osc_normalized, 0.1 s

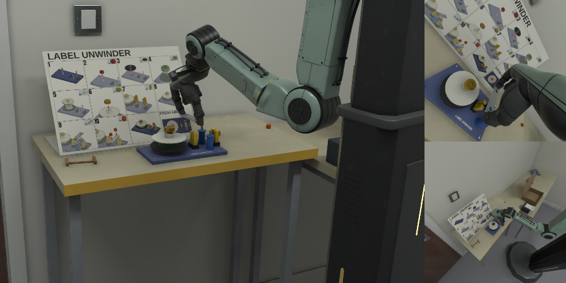R 546 8 957, -1 -28 -96, 100 -7 1, 49, tips 20 11 149, 20 103 150, 8 54 76, -13 52 67. Base. Camera -688 893 1372, 75 -59 -31, -61 -79 4

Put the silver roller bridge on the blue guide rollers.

[-0.019, -0.073, -0.034, -0.001, 0.000, -0.043, 0.41, 0.000, 0.000, 0.000, 0.000, 0.000, 0.000, 0.000, 0.000, 0.000, 0.000, 0.000, 0.000, 0.000, 0.000, 0.000]
